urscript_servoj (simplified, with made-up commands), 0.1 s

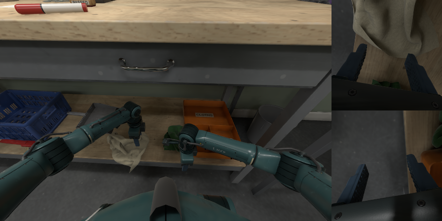R joints 46 25 -76 91 -129 85 -28, 409 -83 98, 0 0 -100, 100 1 0, 60. L joints 52 18 -65 60 54 -82 -54, 536 146 100, -1 1 -100, 100 -1 -1, 60. Torso joints 14. Base. Head 0 43. Camera 112 0 702, 73 0 -68, 0 -100 0
right: servoj([0.8006, 0.4341, -1.3182, 1.5932, -2.2576, 1.4807, -0.4843])
right: rq_move(116)
left: servoj([0.9094, 0.3166, -1.1368, 1.0496, 0.9358, -1.4262, -0.9345])
left: rq_move(116)
set_torso([0.014])
set_base([0.000, 0.000, 0.0000])
set_head([0.0001, 0.7517])

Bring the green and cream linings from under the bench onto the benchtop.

right: servoj([0.8010, 0.4334, -1.3183, 1.5931, -2.2572, 1.4818, -0.4840])
set_base([0.051, 0.003, 0.0009])
